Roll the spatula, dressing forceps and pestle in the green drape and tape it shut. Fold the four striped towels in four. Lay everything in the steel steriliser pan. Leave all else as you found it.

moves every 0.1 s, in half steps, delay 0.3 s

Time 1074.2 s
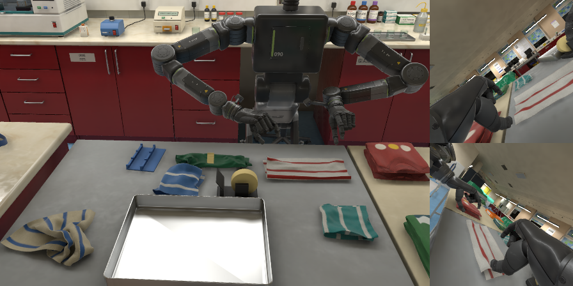C530 R551656529553578467567438459038t514511624i515583625m506544574r490541565l478539560e453608600 L613659532498571429502571571038t515490624i515417626m507456574r490460566l478461559e691622584

hold
hold
R505496499501498503500t500499500i500501500 L501498503501502503500
R509494496501494505500t500498500i500502500 L501496505500504504500
R517490491504492509500t500497500i500503500 L502494508498506503500
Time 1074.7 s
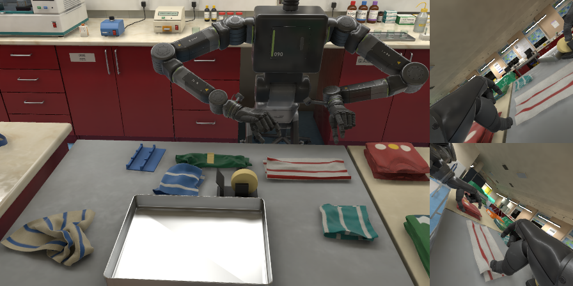C530 R551656529552579467567438459038t514510624i515584625m506544574r490541565l478539560e453608600 L613659532498571429502571571039t515490624i515416626m507456574r490460566l478461559e691622584

R519490488506490513500 L505496512498506503500
R524490482507488516500t500496500i500504500 L503496515500508504500
R526490478508486518500t500497500i500502500 L503494518499510506500
R530490476510484519500t500495500i500504500 L504494521499512506500
R531490474509484521500t500497500i500502500 L504494521498512508500e520486518
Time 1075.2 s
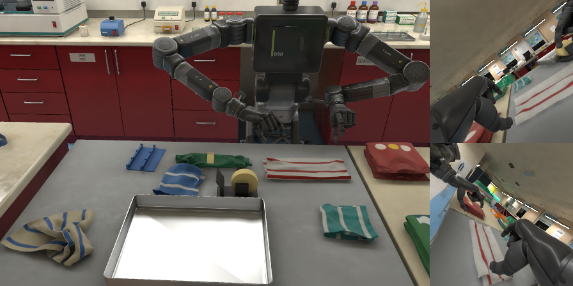C530 R554654527549583473573444461043t515507624i515587625m506544574r490541565l478539560e455601593 L613658534493570429503571570039t515490624i515416626m507456574r490460566l478461559e693621585

R531494474509484521500t500495500i500505500 L503496523498510508500e519486515
R534494473509484521500t500498500i500503500e571438444 L503496523496510507500t500499500
R535496472509484521500t500495500i500506500e576444449 L502496524497512505500i500501500
R535498472509484521500t500497500i500503500e584450451 L502498524499512506500
R537502468507484520500t500494500i500505500e592458452 L502498524498510508500
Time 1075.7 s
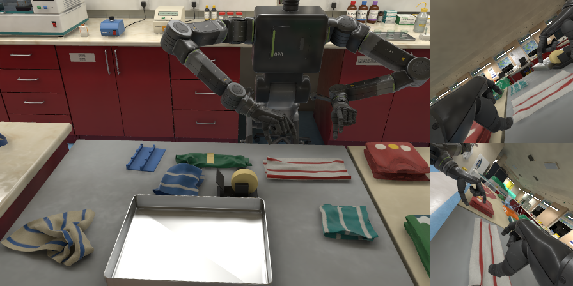C530 R561653521537592485586460468052t515501624i515592625m506544574r490541565l478539560e468582577 L613657539483568429505573568039t515490624i515416626m507456574r490460566l478461559e698619590

R541506466505484519500t500497500i500502500 L501498526498510508500
R543514462502482520500t500494500i500505500 L500498528496510507500
R543518462502482520500t500497500i500502500 L500498528496510507500
R542524464502482520500t501495499i501505499e588520468 L497502529496510507500t500495500i500505500m500500499r500500499l501500499e507498516
R538530466502484520500t501499500i501501500e579536471 L496502530495510509500t501500500i500500499m500500501r500499500l501500500e507498516
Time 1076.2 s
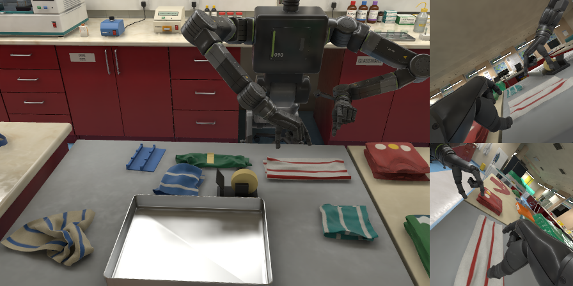C530 R571655512520598496596479481063t515494624i515599625m506544574r490541565l478539560e494571563 L614657545472565430507575566037t515489624i515417626m507456574r490460566l478461559e703617596

R530534471502486517500t500497499i500503499e566544478 L494502531497510510500t500501500i500499500
R522538478501488514500e557548482 L494502531498508508500t500502500i500498500r500500501
R513542485500492512500e539550488 L495502529496508507500
R509542489499494509500t500499500e527550493 L495502525496506507500
R506536494499496506500e519542495 L495502520497506505500
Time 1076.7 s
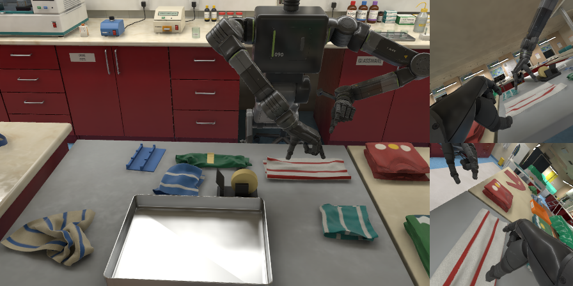C530 R579662504506600500600494493070t515489623i515604624m506544574r490541565l478539560e510576558 L613658551462561430507577563036t515488624i515418625m507456574r490459566l479461559e705616599

R502526497500498504500e514532496 L494500515
R501512498
hold
hold
hold
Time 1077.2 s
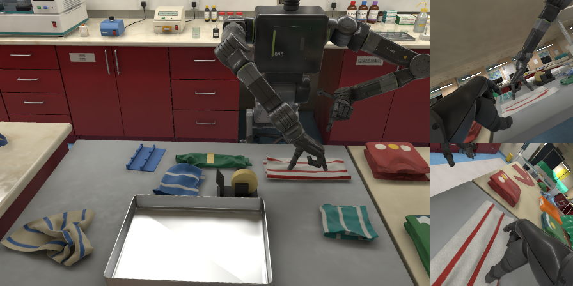C530 R581671502500600500600500497072t515488623i515605624m506544574r490541565l478539560e517587556 L612658556457558431507579561037t515489624i515418625m507456575r490460566l479461559e705617601

hold
R497498501 L499498502
hold
hold
L496498502
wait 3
R499500502
R498506503
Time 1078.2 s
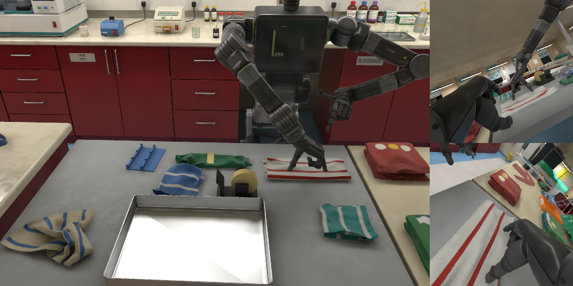C530 R580672502500600500600500497071t515488623i515605624m506544574r490541565l478539560e517588556 L611658556457558431507579561037t515489624i515418625m507456575r490460566l479461559e705617601

R498514503
R496518502
R497520501
R499514502
R499510502
hold
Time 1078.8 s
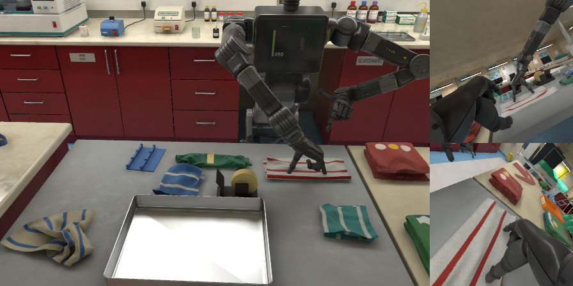C530 R580675502500600500600500497071t515488623i515605624m506544574r490541565l478539560e517590556 L611658556457558431507579561037t515489624i515418625m507456575r490460566l479461559e705617601

R496508502i501500500
R496506502 L498498499
hold
hold
hold
Rt500502501
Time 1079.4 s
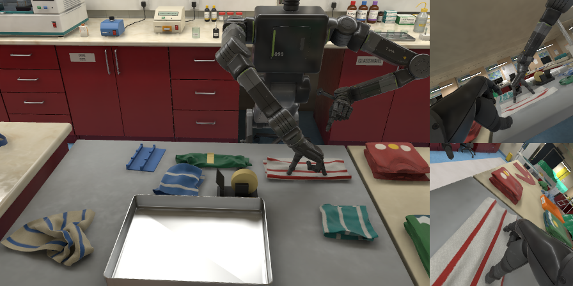C530 R580675502500600500600500497073t515487623i515605624m506544574r490541565l478539560e518591556 L612658557457558431507579561037t515489624i515418625m507456575r490460566l479461559e705617601

R495506504500502500500
R494506506500506500500
R492506507500512500500
R491506508500516500500
R489506512500520500500t502502501
R488506514502524501500
R485506514503526499500t503502501
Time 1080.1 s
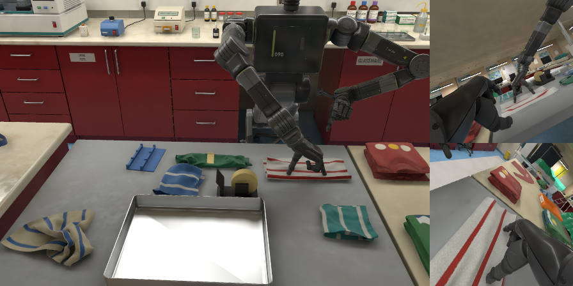C530 R580675502500600499600500493072t513487623i516605624m506544574r490541565l478539560e516590556 L612658556457558431507579561037t515489624i515418625m507456575r490460566l479461559e705617601

R485508514501526498500
R487508515500526500500t504502501
R487506515502526501500
R487506515502526501500
R487506515501526498500
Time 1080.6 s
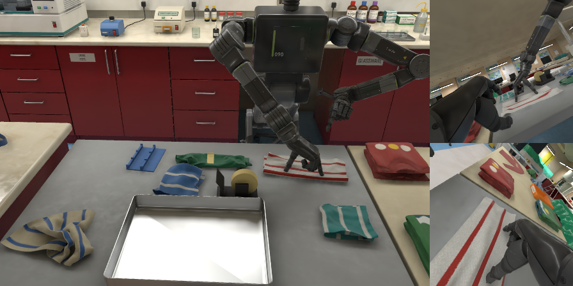C530 R578675504500600500596499474072t513488623i516605624m506544574r490541565l478539560e512584556 L612658556457558431507579561037t515489624i515418625m507456575r490460566l479461559e705617601

R486508517501526498500i499501499
R486508517500528500500
R486508517500528500500
R489506519503526499500t503501501
R489506512503520499500
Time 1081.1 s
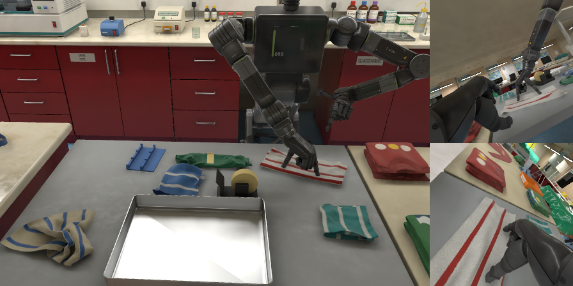C530 R575675507500600500589500454071t515488623i516605624m506544574r490541565l478539560e512576557 L612658556457558431507579561037t515489624i515418625m507456575r490460566l479461559e705617601

Ri500503499
hold
R495506504500502500500
Ri500502499
Rt501500500i500501499
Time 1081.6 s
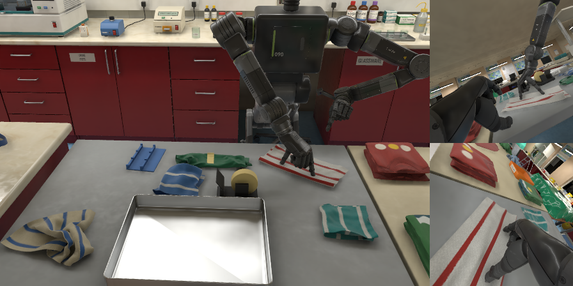C530 R573675509501600501579500439071t516488623i515605624m506544574r490541565l478539560e513571558 L612658556457558430507579561037t515489624i515418625m507456575r490460566l479461559e705617601

hold
R496506502i500501499
R496506502501504498500
R495506504502506497500
R494506506505506496500t500501500i500503498
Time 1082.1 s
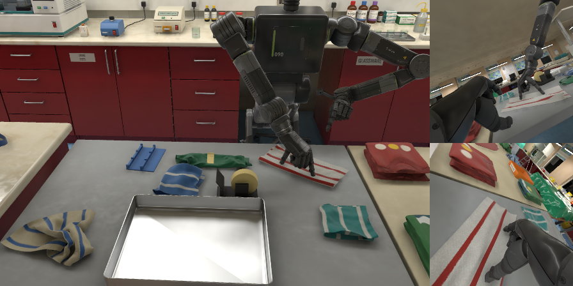C530 R573675509500600501579500438072t516488623i515605624m506544574r490541565l478539560e513571558 L612658556457558431507579561037t515489624i515418625m507456575r490460566l479461559e705617601

R494506506506508494500i500504498
R494506506508510491500
R494506506509510489500i500505498
R494506506510510490500
R495506504510512490500i500505498
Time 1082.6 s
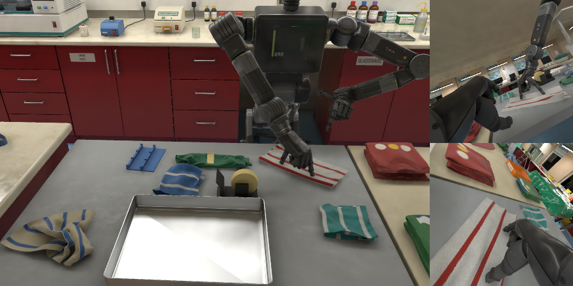C530 R573675509503600503576500435072t515488623i515605624m506544574r490541565l478539560e512572558 L612658556457558431507579561037t515489624i515418625m507456575r490460566l479461559e705617601

R495506504509512489500i500501500
R495506504509512489500t502502501
R494506506509510489500i500499501
R494506506509510489500t502503501i500498501
R494506506509510489500
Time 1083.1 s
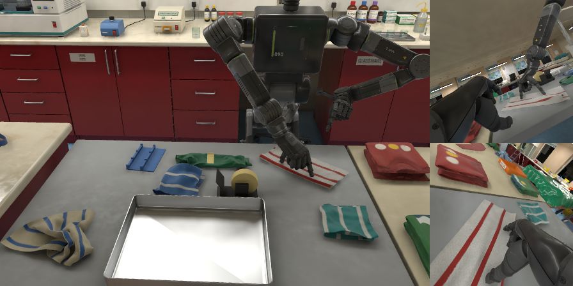C530 R573675510511599510570499429074t514487622i515608623m506544574r490541565l478539560e507575558 L611658556457558431507579561037t515489624i515418625m507456575r490460566l479461559e705617601

R495506504509512489500
R495506504509512489500t501503500
R495506504506514490500
R495506504505514491500t500503500i499498500
R495506504504516493500t500503501i499498501
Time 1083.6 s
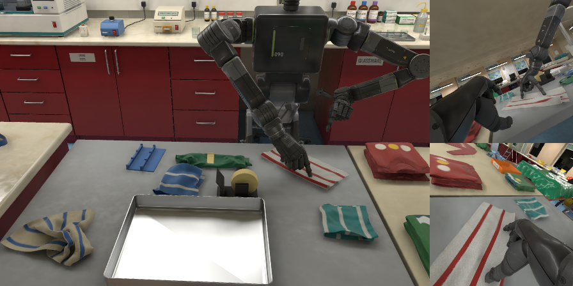C530 R572675510520596517564500423073t516488623i516607623m506544574r490541565l478539560e502578559 L611658556457558431507579561037t515489624i515418625m507456575r490460566l479461559e705617601

R497506505504516493500
R497506505504516493500t499503501i499498501
R495506504503516495500
R494506506503516495500t498503500i498498500
R496506507504516493500
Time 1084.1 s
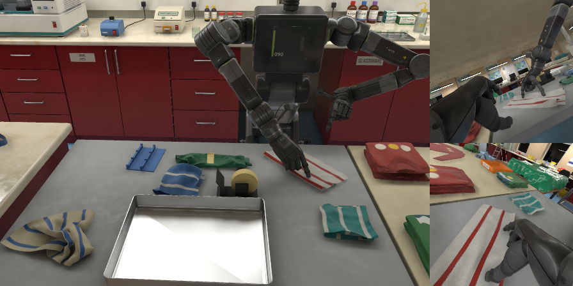C530 R572676511530594518553499415071t517489623i516606624m506544574r490541565l478539560e500579559 L612658556457558431507579561037t515489624i515418625m507456575r490460566l479461559e705617601

R494506506504516493500
R494506506504516493500
R494508506503516495500t499501500
R494508506502516497500i499503499
R495506509501516498500
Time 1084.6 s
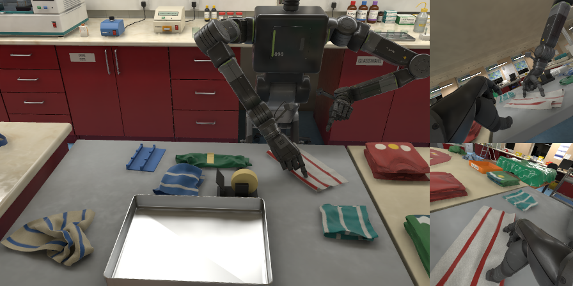C530 R572675511536592516542499409067t516491623i515603625m506544574r490541565l478539560e500578560 L612658556457558431507579561037t515489624i515418625m507456575r490460566l479461559e705617601

R494506510500518500500i499504498
R494506510500518500500
R493506512501518498500i499502499
R492506514501518498500
R490506513500518500500i499503499
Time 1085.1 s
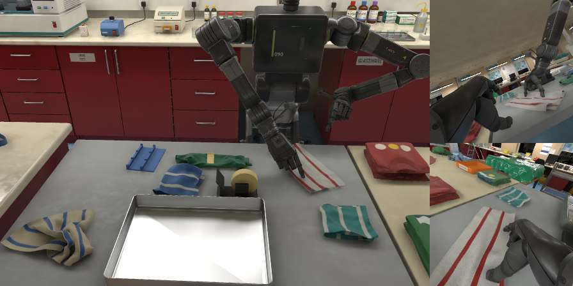C530 R571675511541590512530499404068t516492623i515605624m506544574r490541565l478539560e502575560 L611658556457558431507579561037t515489624i515418625m507456575r490460566l479461559e705617601

R491506516500516500500t498500500
R491508520501516503500
R488508525500516504500
R486508533500516504500
R483508541500516504500i500499501
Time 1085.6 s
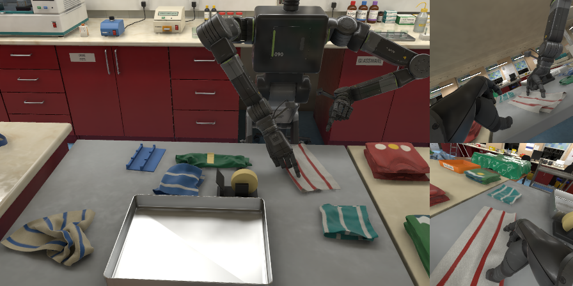C530 R569675514543590506514499401068t516492623i514607623m506544574r490541565l478539560e502573560 L611658556457558431507579561037t515489624i515418625m507456575r490460566l479461559e705617601

R480510546499516506500t496500500
R479510548499514506500i500497501
R481512545499512506500i500497501
R484512539500510504500t493500499
R487512531500508504500i500497501
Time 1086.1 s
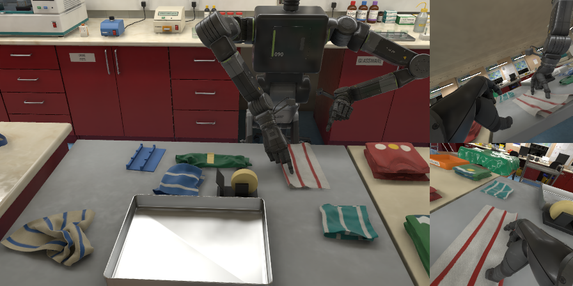C530 R566676520540591500502500400068t518493623i515608623m506544574r490541565l478539560e501571561 L612658556457558431507579561037t515489624i515418625m507456575r490460566l479461559e705617601

R489512524i500497501
Rt492499500i500496502
Rt491499500
Ri499496501
Rt490499499
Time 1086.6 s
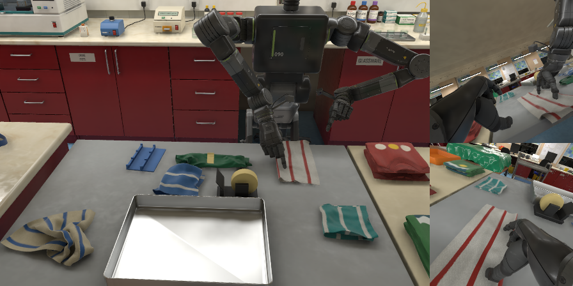C530 R563676527538593497493500400066t519494623i516607623m506544574r490541565l478539560e499571561 L612658556457558430507579561037t515489624i515418625m507456575r490460566l479461559e705617601

Re487520499
Rt490500499
Rt490500499i499497501
hold
Ri499496501
Ri499495501
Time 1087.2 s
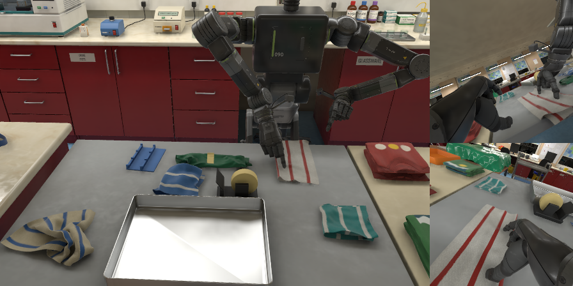C530 R563676527538593497493500400067t517493623i516606623m506544574r490541565l478539560e498572562 L612658557457558431507579561037t515489624i515418625m507456575r490460566l479461559e705618601

Rt490501500i499494502
R496512507i499493502
R500510507i499493502
R504510509i499493501
R510508510i499494501
R514506512t495501499i500495501
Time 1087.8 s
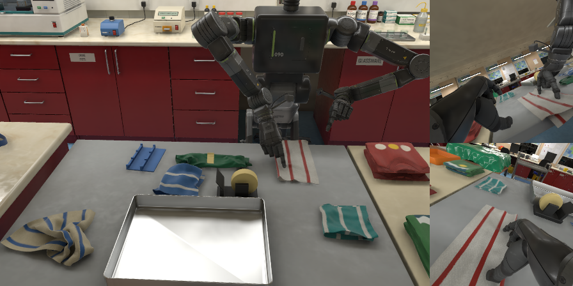C530 R563675527538593497493499400067t515491623i515604624m506544574r490541565l478539560e498572562 L612658556457558430507579561037t515489624i515418625m507456575r490460566l479461559e705618601

R518504513500496500500i500496501
R521502512t499501500
R520500509t501501501i500497501
R518500508t504501501i501497501
R514500508t504500501
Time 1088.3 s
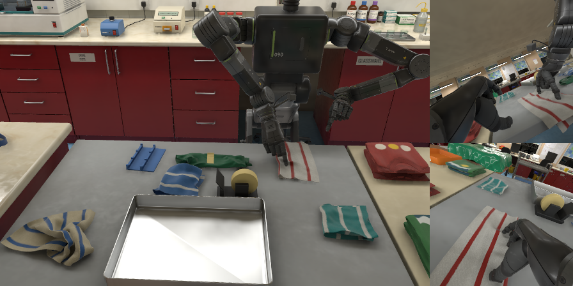C530 R566675529537593498494500400063t509493622i515597625m506544574r490541565l478539560e500571561 L611658556457558431507579561037t515489624i515418625m507456575r490460566l479461559e705618601

R510500506500498500500t505499500
Ri501499500
Rt503498500i501500500
R499500502500500500500t501496500i500501500
R497498501
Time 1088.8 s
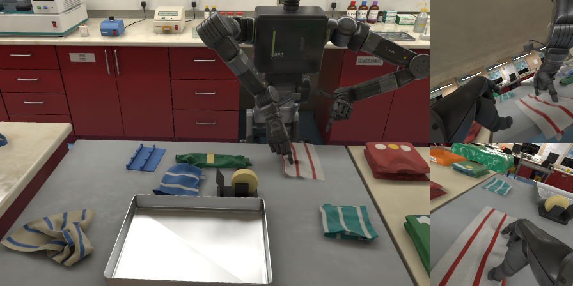C530 R570675531537593498495500400062t513492623i515595626m506544574r490541565l478539560e502572560 L612658556457558431507579561037t515489624i515418625m507456575r490460566l479461559e705618601

Rt500498500i499501500
hold
Ri499504499
Ri500506498
Ri500507498
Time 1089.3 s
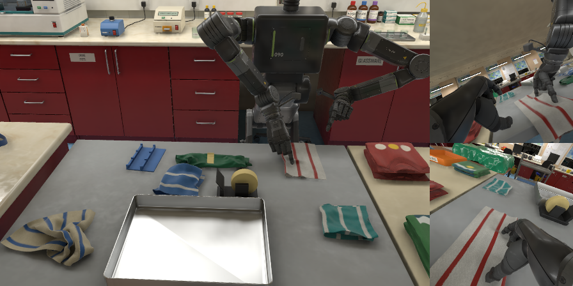C530 R570675531537593498496500400067t515488623i516596626m506544574r490541565l478539560e502572560 L612658556457558430507579561037t515489624i515418625m507456575r490460566l479461559e705617601

Ri500506498
hold
hold
Ri500501500
hold
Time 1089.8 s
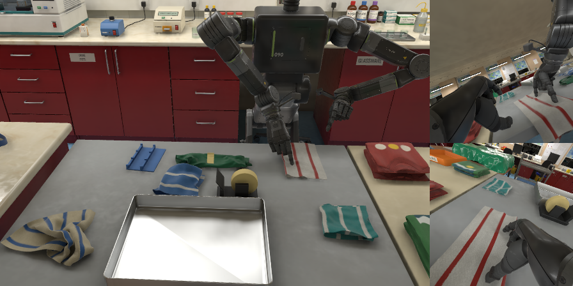C530 R570675531537593498496500400071t515488623i515604624m506544574r490541565l478539560e502572560 L612658556457558431507579561037t515489624i515418625m507456575r490460566l479461559e705618601

hold
hold
R499502502
R502504501
R502506501
hold
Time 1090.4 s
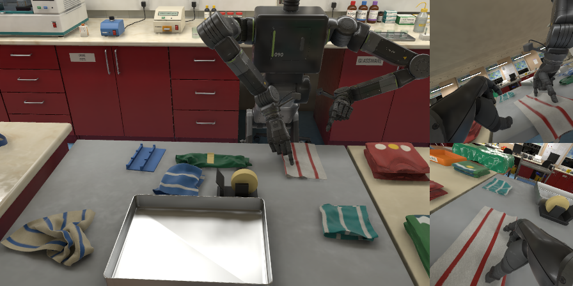C530 R570675531537593498496500400072t515488623i515606624m506544574r490541565l478539560e502572560 L612658556457558431507579561037t515489624i515418625m507456575r490460566l479461559e705618601

R500504500
hold
R499504497t499501500
R499504495
R500504493
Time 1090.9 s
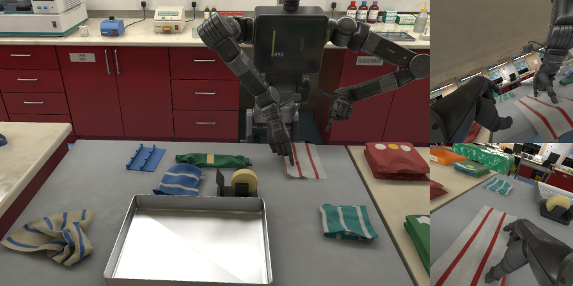C530 R571675530537593498496500400073t516487623i515606624m506544574r490541565l478539560e503572560 L611658556457558431507579561037t515489624i515418625m507456575r490460566l479461559e705618601

R500502493t499503501
R499504490
R499504490500498500500t499504501
R499504490i500499500
R498504492t498505501
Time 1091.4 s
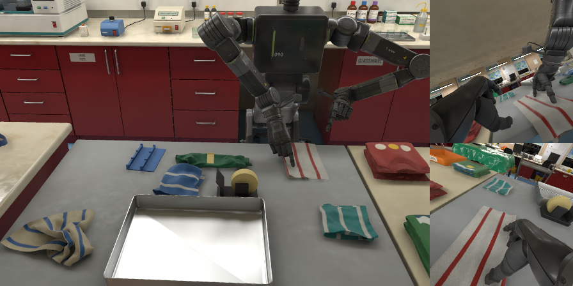C530 R571675529537593498496500400074t516486622i515606624m506544574r490541565l478539560e503573560 L612658556457558430507579561037t515489624i515418625m507456575r490460566l479461559e705618601

R498504492
Rt498504501
Rt498504501i499500500
R498504499
Rt498505501i499500500
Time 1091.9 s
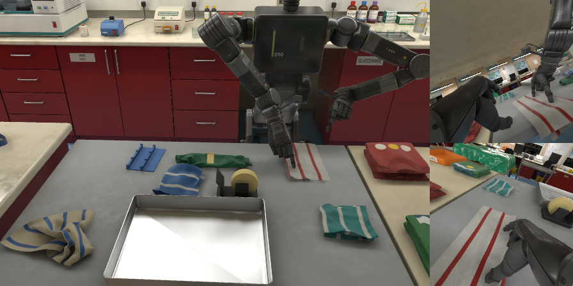C530 R571675527537593499497500400072t516487622i516605624m506544574r490541565l478539560e503573560 L612658556457558430507579561037t515489624i515418625m507456575r490460566l479461559e705618601

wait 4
Rt498503500i500499500
Ri500498500
Ri500497500
Ri500496501
Ri500495502
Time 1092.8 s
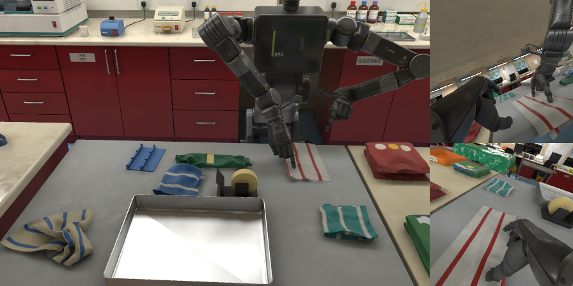C530 R571675527537593499497500400069t515490623i515605623m506544574r490541565l478539560e503572560 L612658556457558430507579561037t515489624i515418625m507456575r490460566l479461559e705618601

Ri500494502
Ri500492502
Ri499492502
Ri499492502
Ri499493502
Ri500493501
Rt499501500
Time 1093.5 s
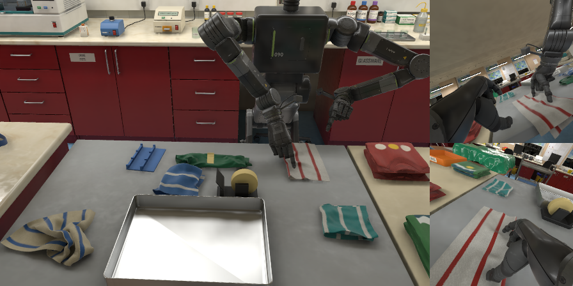C530 R571675526537593498496499400066t515491623i516600625m506544574r490541565l478539560e503573560 L612658556457558430507579561037t515489624i515418625m507456575r490460566l479461559e705618601

hold
Ri499496501
Ri499496501
Ri499495501
Rt500501501
hold
Rt500501500
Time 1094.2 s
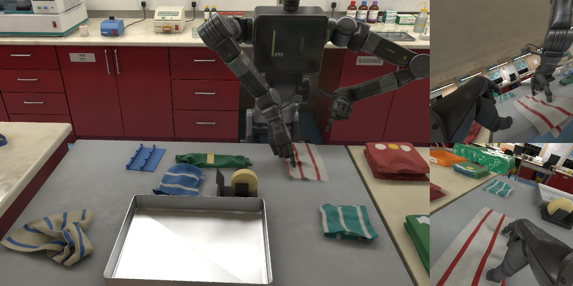C530 R571675526537593497497499400064t515491623i516596626m506544574r490541565l478539560e503573560 L612658556457558430507579561037t515489624i515418625m507456575r490460566l479461559e705618601

hold
Ri499496501
hold
hold
Ri499497500
hold
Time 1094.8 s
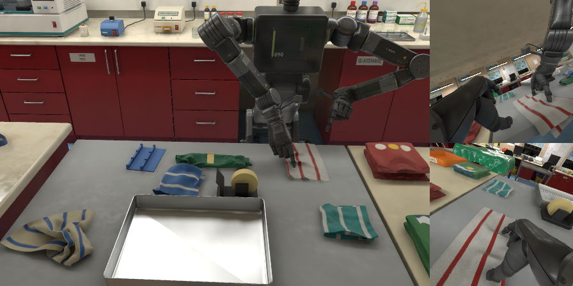C530 R571675526537593497497499400063t515492623i516596626m506544574r490541565l478539560e503573560 L612658556457558430507579561037t515489624i515418625m507456575r490460566l479461559e705618601

Ri498498500
hold
hold
Rt501501500
Ri499498500
hold
hold
hold
Rt499500500
hold
Ri499497501
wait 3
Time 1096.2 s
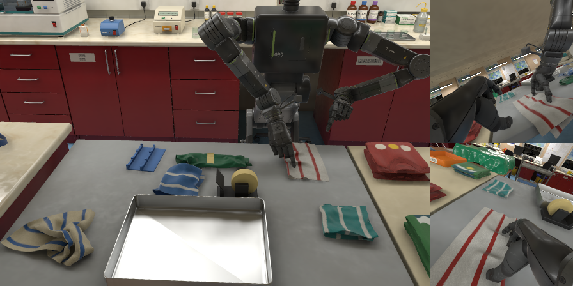C530 R571675526537593497497499400063t516492623i515597626m506544574r490541565l478539560e503573560 L612658556457558430507579561037t515489624i515418625m507456575r490460566l479461559e705618601

hold
Ri499498500
Ri499499500
hold
Ri500499500
Ri499500500
R496506502t498506503i499494502
R496498502501500498500t499503501i500498500 L497500501499502502500
R495488504499500497500t498505502i499494501e481504505 L496502502
R495476509496498495500t498500499i499501499e462506510 L494504506496502502500
R493464512491498495500t500499500i500504499e453510514 L492506509495502501500
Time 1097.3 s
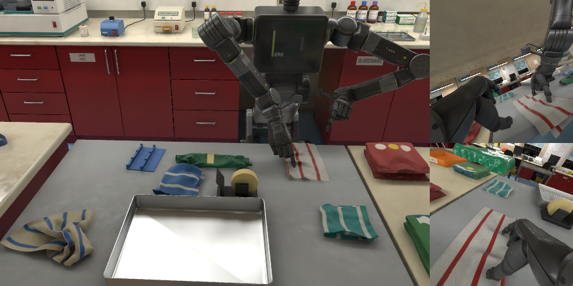C530 R571675526537593497497499400061t516493624i515596627m506544574r490541565l478539560e503573560 L612658556457558430507579561037t515489624i515418625m507456575r490460566l479461559e705618601

R493462519487498495500t500496499i500509498e444524516 L490510513492502502500
R494464527481500493500t501499500i501505499e442536517 L488510514491502504500
R495470536478500494500i500502500e444548516 L488512514493504505500
R497472542475498495500t500503500i500497500e452552516 L488512514493504505500
R498476547473498494500t500505501i500494501l501500499e456560516 L488512514491504504500
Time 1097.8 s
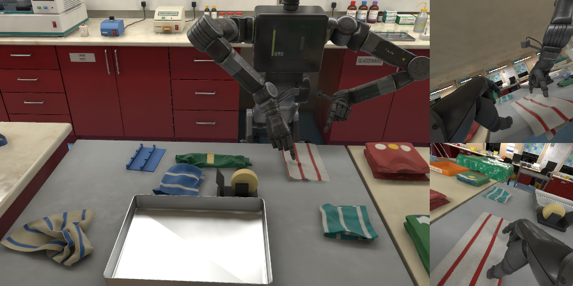C530 R570668529540591492498492400063t514493624i515599625m506544574r490541565l478539560e494575562 L610660558454553429506582557037t515489624i515418625m507456575r490460566l479461559e704619601

R499480550473498494500t500502500i500499500l501500500e462570517 L485514514490504506500t500501500i500499500
R499486550473500494500t500501500i500499500e469576517 L485514514491504504500
R497492549475500495500t500505501i500496501m500500499l500500499e473578519 L485514514494502503500
R498496547474498497500t500503500i500497500m500500501l499500500e478582522 L485514514494502503500
R498500547474498497500t500502500i500499500m499500500l500500499e481584526 L484514516494502503500t500501500i500499500
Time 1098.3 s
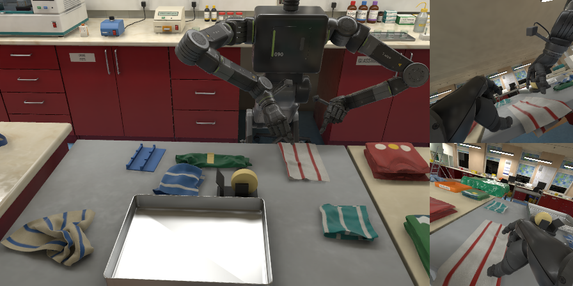C530 R570662540545585471498469405058t515497625i515597626m506544574r490541565l479539560e481591567 L606663562449545427504586550037t515489624i515417625m507456575r490460566l479461559e700626599

R498504547472498496500t500497499i500503499m500500501l500500501e486584529 L483516518494502503500
R498506547472498496500t500502499i500498499e488582532 L481516517494502503500
R500506548474496497500e489578535 L481516517494502503500
R498508547474496497500t500505500i500495500e489576540 L481516517495502501500t500501500i500499500
R498508543474498497500t500504500i500496500m500500499l500500499e491572543 L480516514493502500500
